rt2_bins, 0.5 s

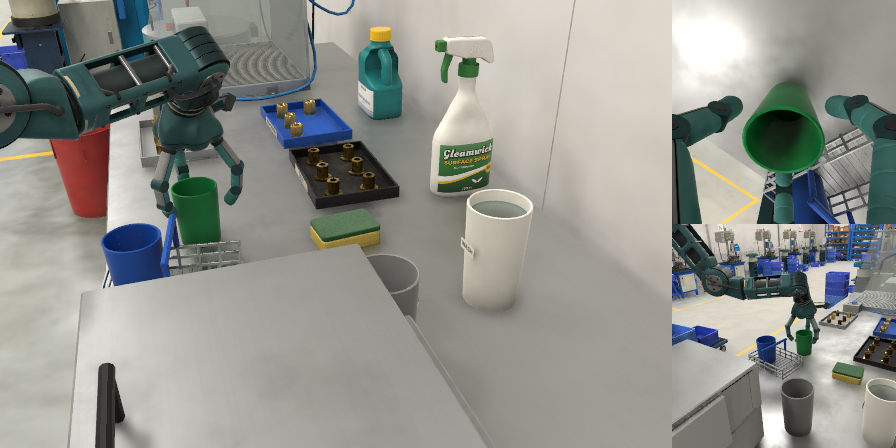R 550 -40 77, 3 7 -100, -53 -85 -8, 86, tips 0 -51 152, 45 26 153, -44 26 152. Camera -102 -648 510, 76 42 -49, 48 -88 -2

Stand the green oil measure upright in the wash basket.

0 127 128 128 128 128 128 129 128 135 128 123 124 128 133 125 128
